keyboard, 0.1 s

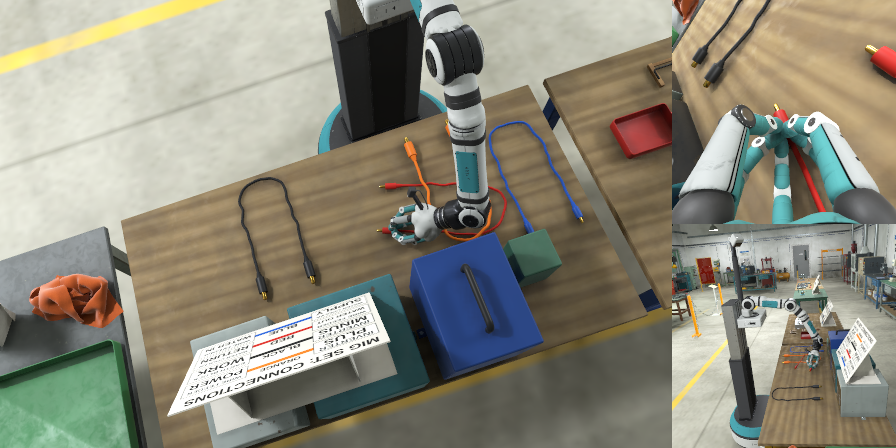R 19 1462 485, -77 64 4, 64 77 -4, 13, tips 0 -15 141, 7 -4 140, 11 9 143, -11 9 143, -7 -3 140. Base. Camera 1490, -9 94 33, 99 10 0

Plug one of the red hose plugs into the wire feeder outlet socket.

> r8 x13
